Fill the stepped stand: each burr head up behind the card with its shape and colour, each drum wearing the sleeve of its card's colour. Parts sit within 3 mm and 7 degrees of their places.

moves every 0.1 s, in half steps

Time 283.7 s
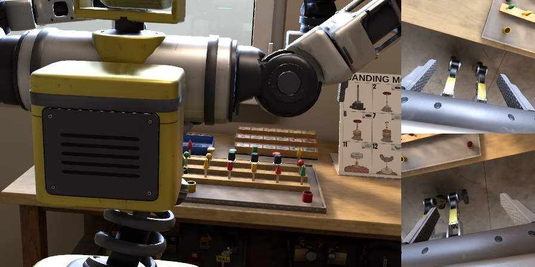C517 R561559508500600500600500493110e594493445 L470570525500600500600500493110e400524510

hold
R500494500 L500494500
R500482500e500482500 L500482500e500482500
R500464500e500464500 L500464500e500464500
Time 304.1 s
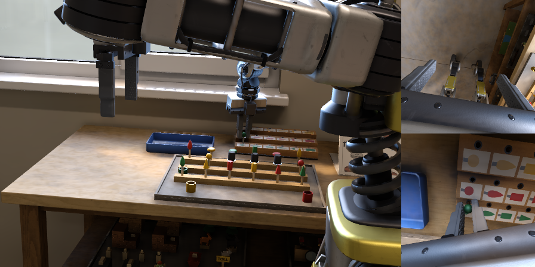C517 R540617634498599510597500524014e581522584 L473553454500600500516500599110e482507383

R500500500500500500510
R500500500500500500508
hold
hold
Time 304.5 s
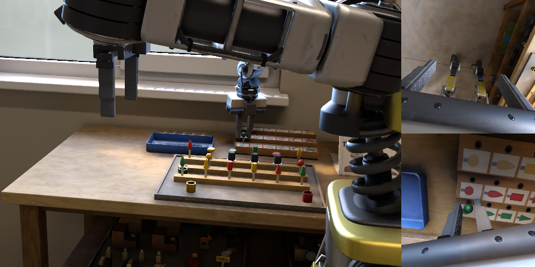C517 R540617634498599510597500524022e581522584 L473553454500600500516500599110e482507383

R500498500
R500488500
R500476498
R497460492
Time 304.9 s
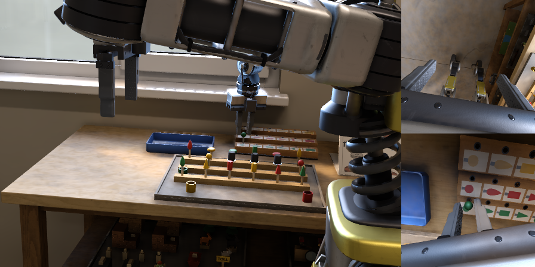C517 R540614634498599510597500524022e583521584 L473553454500600500516500599110e482507383

R494456476500496502500
R488466453502492502500
R482482429504488502511
R475492412506484502500
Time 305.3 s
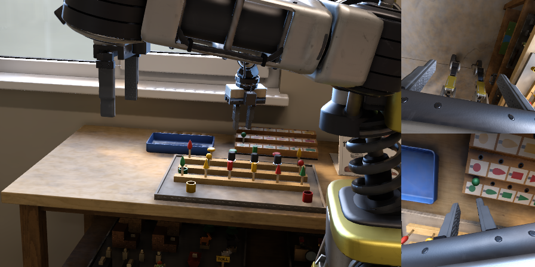C517 R537607622496599512595500531033e591517582 L473553454500600500516500599110e482507383

R474496404508482501500e531486490
R475498406506484504500e523494492
R477502414504486504500
R480506425504488502500
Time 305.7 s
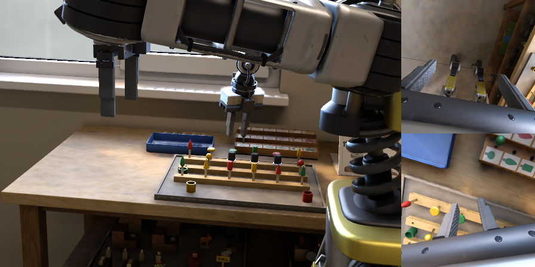C517 R532607604492598516591500541033e596514581 L473553454500600500516500599110e482507383

R483510441502492502500
R488514455
R494518468500498500500
R497516484
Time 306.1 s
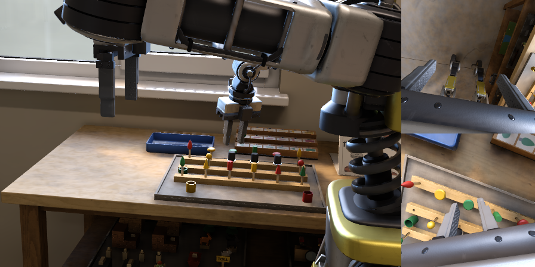C517 R529610593491598518589500545033e594515581 L473553454500600500516500599110e482507383

R500512496
hold
hold
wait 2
R500508500
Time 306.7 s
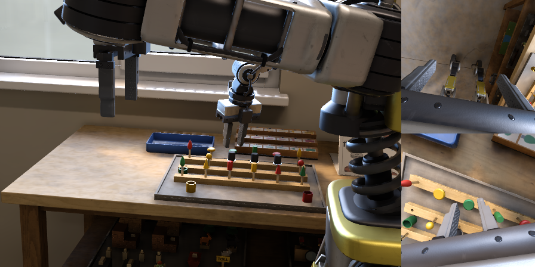C517 R529611593491598517589500545033e593515582 L473553454500600500516500599110e482507383

R500518500
R500522500
R498520500
R500516500
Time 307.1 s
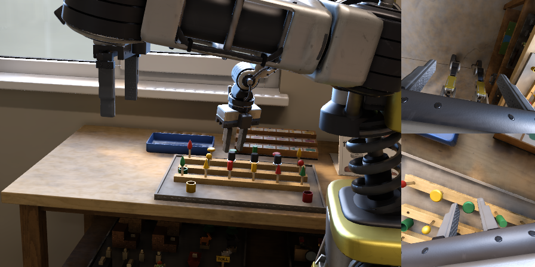C517 R529616593491598517589500545033e591517582 L473553454500600500516500599110e482507383

R500510500
R500504500
hold
R500500500500500500480
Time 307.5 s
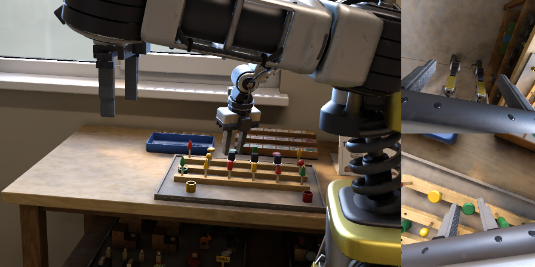C517 R529617593491598517589500545033e590517583 L473553454500600500516500599110e482507383

hold
hold
hold
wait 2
R500492500500500500490
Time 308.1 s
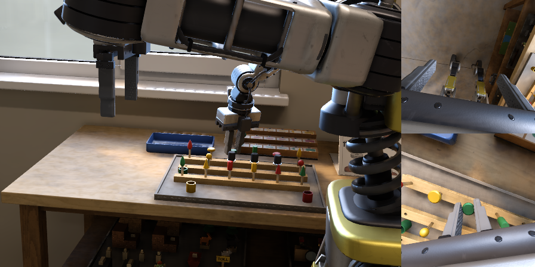C517 R529617593491598517589500545021e590517583 L473553454500600500516500599110e482507383

R502480500
R504468502
R511464507500502500500
R528476522500506500500
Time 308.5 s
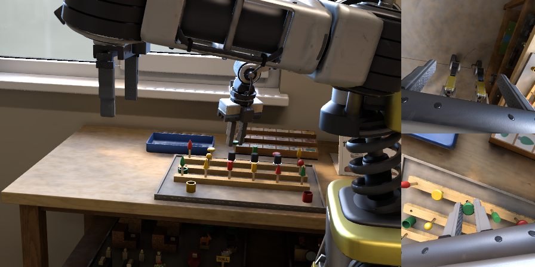C517 R531610595491598518590500544020e594515581 L473553454500600500516500599110e482507383

R545492535500512500500e533488487
R564500547500518500500e539488483
R574500554500524500500
R583500560500530500500
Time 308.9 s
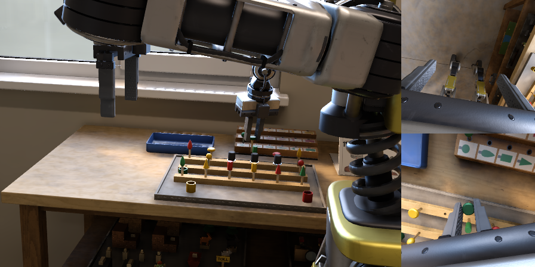C517 R543610604493598518595500532020e601511578 L473553454500600500516500599110e482508383

R585500562500534500500
R585502564500534500500
R583500562500532500500
R579500556500528498500e519502490
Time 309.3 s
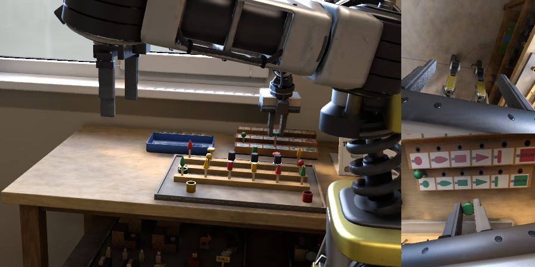C517 R562610617498598519600501507020e606508575 L473553454500600500516500599110e482507383

R570500551500522498500
R560500544500518500500
R551502538500512500500
R541502531502506500500
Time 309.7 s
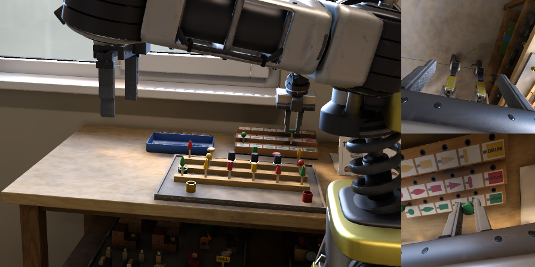C517 R576610627501598519600500493020e609509574 L473553454500600500516500599110e482507383

R530504522
R517506513
R506508506
R502506502
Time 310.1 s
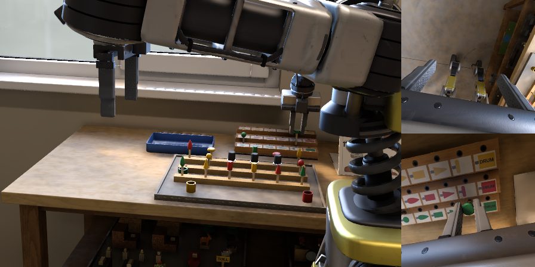C517 R580612630501598520600500493020e609510574 L473553454500600500516500599110e482507383

hold
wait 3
R498502498
R498506498
R500508500
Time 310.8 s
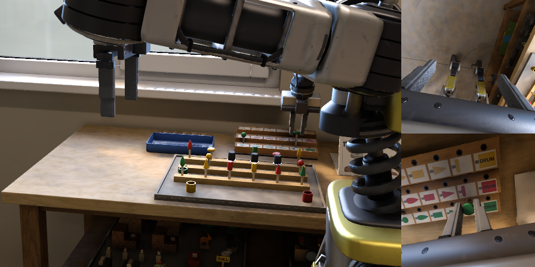C517 R580613630501598520600500493020e608511574 L473553454500600500516500599110e482507383

R500510500
R500510500
R500510500
R500512500
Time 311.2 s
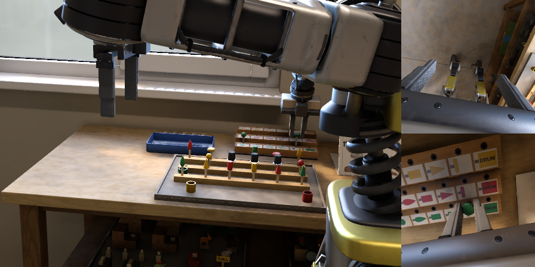C517 R580615630501598520600500493020e607511575 L473553454500600500516500599110e482507383

R500512500
R500510500
R500510500
R500508500
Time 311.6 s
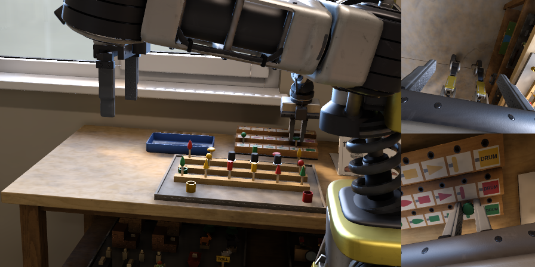C517 R580617630501598520600500493020e606512576 L473553454500600500516500599110e482507383

hold
hold
R500500500500500500510
R500500500500500500508
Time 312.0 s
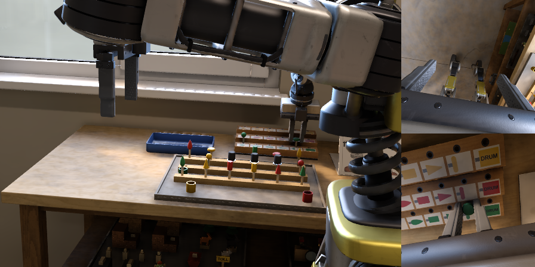C517 R580618630501598520600500492025e606513576 L473553454500600500516500599110e482507383

hold
hold
hold
R500494500
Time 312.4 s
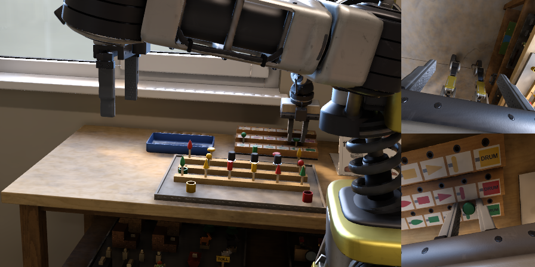C517 R580618630501598520600500492028e606513576 L473553454500600500516500599110e482507383

R500486500
R494472498498500500500
R486458495498498500500
R465460485498492500500e513488491
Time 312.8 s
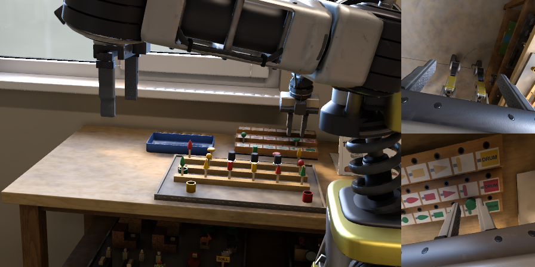C517 R579613630501598519600500493028e608510574 L473553454500600500516500599110e482507383

R440472473496486500496
R423484460494480500500
R416492446494476498500
R419496434494476498500
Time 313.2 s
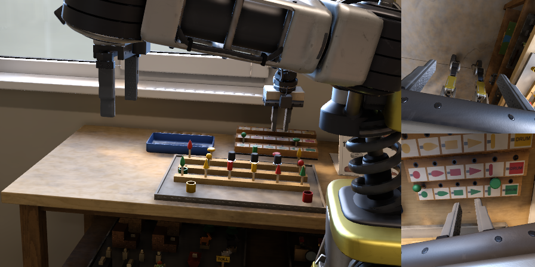C517 R563607621499599515600500507024e606509575 L473553454500600500516500599110e482507383

R426500426494474500500
R440500422494476500500e492506505
R454500423494480500500e496506502
R465500431496484500500e496502502
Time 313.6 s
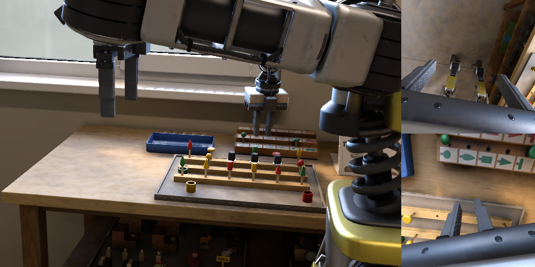C517 R549607605497599511597500525024e604509576 L473553454500600500516500599110e482507383

R473500438496488498500e496498502
R482500447e496502502
R489500459498498500500
R492502473
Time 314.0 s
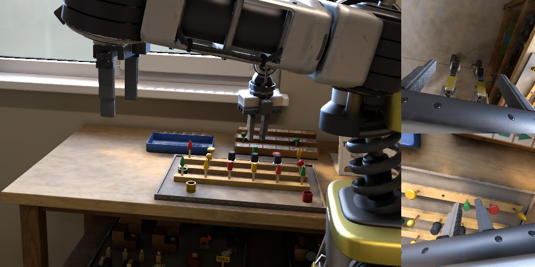C517 R545607594497600509595500530024e604509577 L473553454500600500516500599110e482507383

R497506486
hold
R500502500
hold
hold
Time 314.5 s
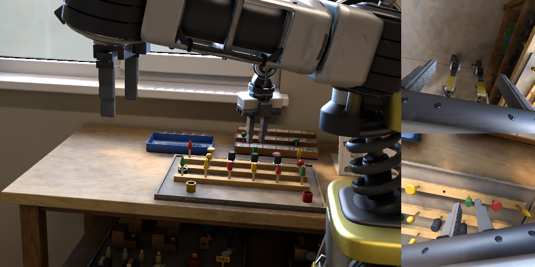C517 R544608591497600509595501530024e603510577 L473553454500600500516500599110e482507383

R500514500
R502526498
R502532498
R500532500
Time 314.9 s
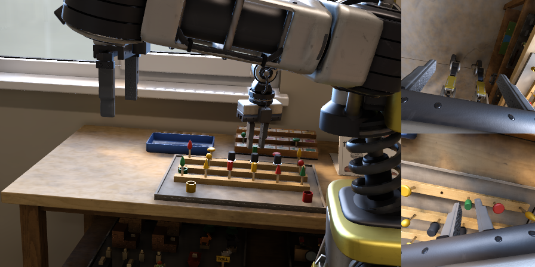C517 R545612591497600509595501530024e601511578 L473553454500600500516500599110e482507383

R500526500
R500516500
hold
hold
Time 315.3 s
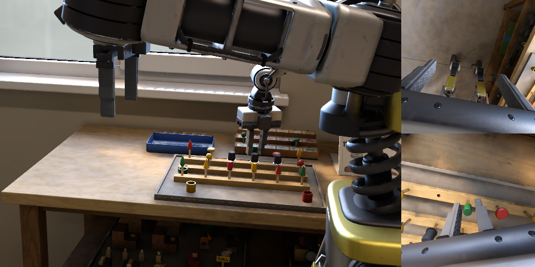C517 R545616591497600509595501530024e598512579 L473553454500600500516500599110e482507383

R500500500500500500483
hold
hold
hold
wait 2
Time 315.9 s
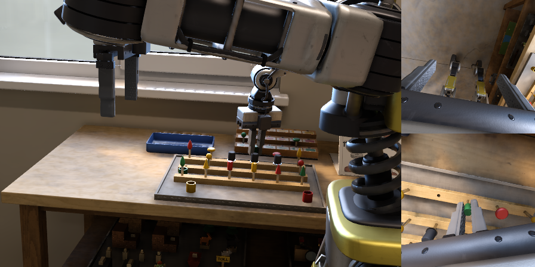C517 R545616591497600509595501530012e598512579 L473553454500600500516500599110e482507383

R500490500
R500480502
R502468506
R505464516
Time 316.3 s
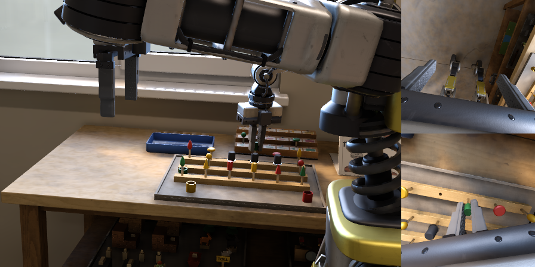C517 R545612592497600509595501530012e601510578 L473553454500600500516500599110e482507383

R513476537500504500500
R523492558500510500500e510502495
R530500580500514500500e508506497
R535502594500518500500e498508502
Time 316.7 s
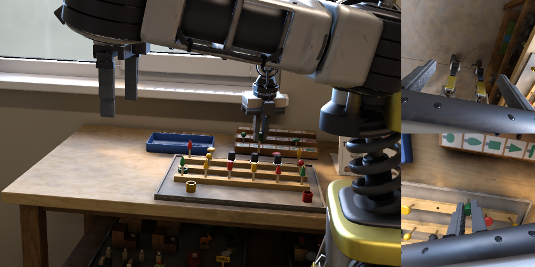C517 R549609604497600509597501524012e603510577 L473553454500600500516500599110e482507383

R535502594500520500500e494512504
R533500588502518500500
R530500576502514500500
R525500564500510500500
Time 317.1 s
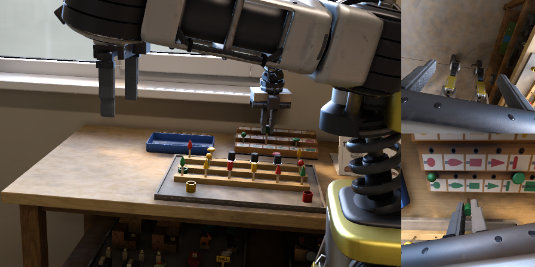C517 R557610623498600509599501511012e601513578 L473553454500600500516500599110e482507383

R518500553
R515502539502502500500
R510506523
R503508512
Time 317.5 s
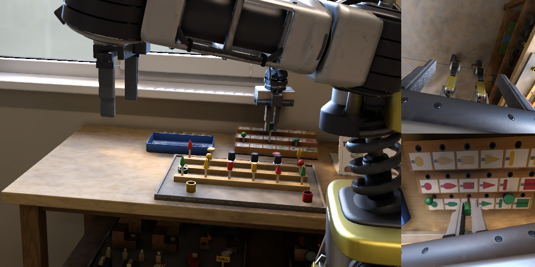C517 R560610631498600509600501509012e598515580 L473553454500600500516500599110e482507383

hold
R500502500
hold
hold
R502502500
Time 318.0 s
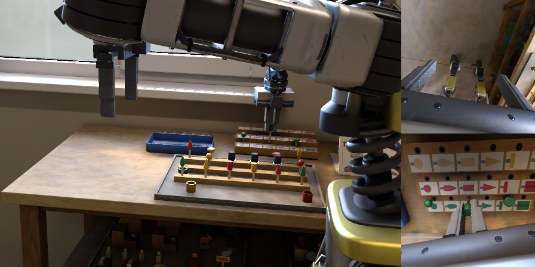C517 R560611632498600510600501509012e598515580 L473553454500600500516500599110e482507383

R502504498
R502508498
R500510498
R500512500
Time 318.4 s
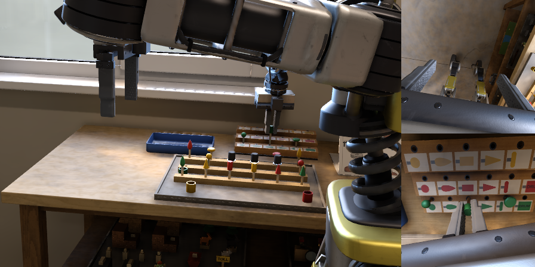C517 R560613632498600510600501509012e597515580 L473553454500600500516500599110e482507383

R500512500
R500510500
R500510500
R500510500
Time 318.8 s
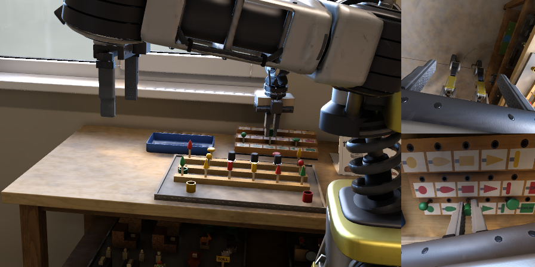C517 R560615632498600510600501509012e596516581 L473553454500600500516500599110e482507383

R500512500
R500512500
hold
R502502500
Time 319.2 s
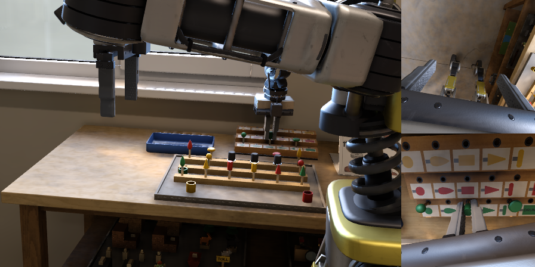C517 R560617632498600510600501509012e594517581 L473553454500600500516500599110e482507383

hold
hold
R502500500500500498510
R500500500500500498507
hold
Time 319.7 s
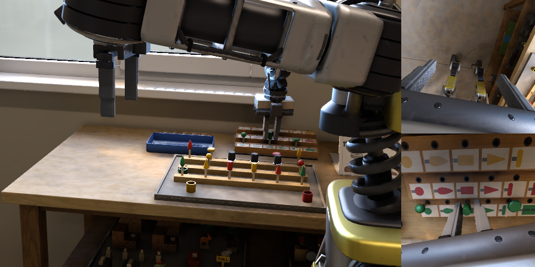C517 R561617632499600510600500509019e594517581 L473553454500600500516500599110e482507383

R500500500
R500498500
R500490500
R500478500
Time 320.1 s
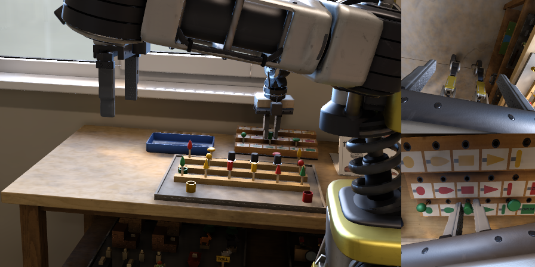C517 R561616632499600510600500509019e595517581 L473553454500600500516500599110e482507383

R498462498
R491454491498498500500
R478462476498492500500
R461476457500488500505e515490493
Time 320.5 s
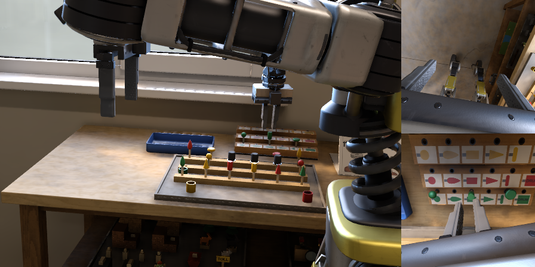C517 R557607628499600509599500513020e599513579 L473553454500600500516500599110e482507383

R445486442500482500500e510496495
R434492431500476502500
R432498425500472500500
R430500423500470500500
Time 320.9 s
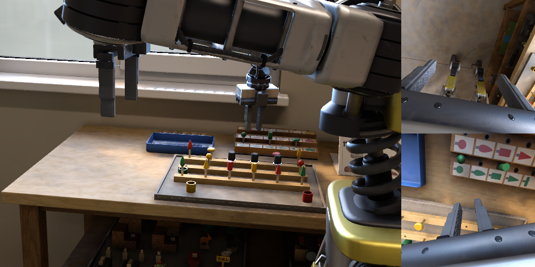C517 R543606613497600509595500531024e599512579 L473553454500600500516500599110e482507383

R430502423500468500500
R430502423498466500500
R430500423498464500500
R430500423500464500500
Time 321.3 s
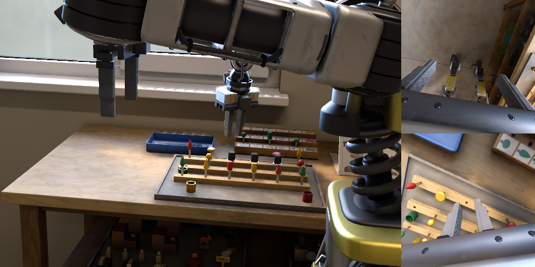C517 R528606596495600508584500555024e593515581 L473553454500600500516500599110e482507383

R430500423500466500500
R430500423500468500500
R430500425500468500500
R432500427500472500500
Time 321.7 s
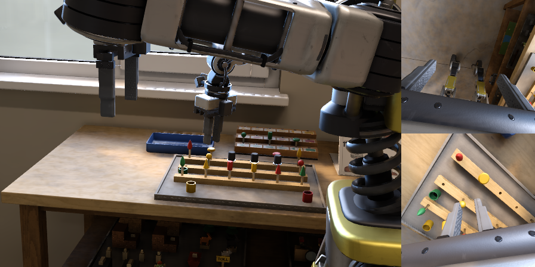C517 R512606579493600506568500573024e583520584 L473553454500600500516500599110e482507383

R436498431500476502500
R443500436498480502500
R452500448500486500500
R461500457500490500500e450516498
